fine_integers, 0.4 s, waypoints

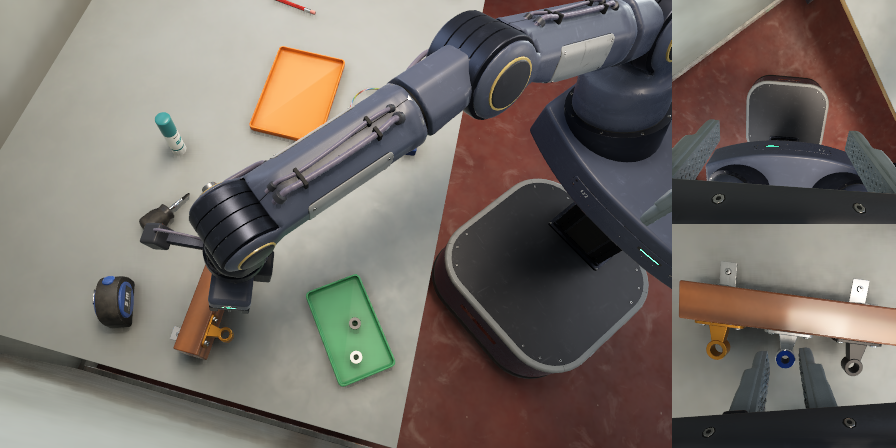R 725 -279 90, 13 -12 -98, -64 -76 0, 25. L 374 44 330, 0 0 -100, 0 -100 0, 110. Camera 731 -62 743, -24 -29 -93, -79 61 2
72518,-27927,8991,28825,-10526,2559,2546,37448,4432,33019,-31409,2,30,11000

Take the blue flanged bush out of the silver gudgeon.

72359,-27944,9088,28826,-10526,2558,2546,37458,4426,33013,-31411,2,14,11000
